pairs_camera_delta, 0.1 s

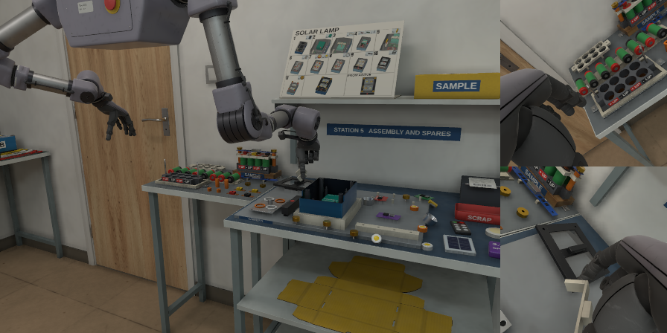R 184 18 1314, 4 96 26, 15 -27 95, 45, tips 14 5 124, 24 84 125, 5 45 63, -12 43 56, -28 40 51. L -490 -119 1428, 3 97 23, -47 22 -86, 96, tips 15 12 123, 26 -105 124, 5 -106 125, -16 -106 122, -40 -102 103. Base. Camera 451, -3 -97 -23

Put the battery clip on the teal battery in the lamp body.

R: position x=+9 y=-8 z=-15 rotation rx=-0.5 ry=-5.9 rz=-7.7 grip=-15 thumb thumb_x=+2 thumb_y=+13 thumb_z=+0 index index_x=-1 index_y=-11 index_z=-1 middle middle_x=+0 middle_y=+0 middle_z=+0 ring ring_x=+0 ring_y=-1 ring_z=+1 little little_x=+0 little_y=+1 little_z=+0 | L: position x=+0 y=+0 z=+0 thumb thumb_x=+0 thumb_y=+0 thumb_z=+0 | base forward=+0 left=+0 turn_left=+0.0
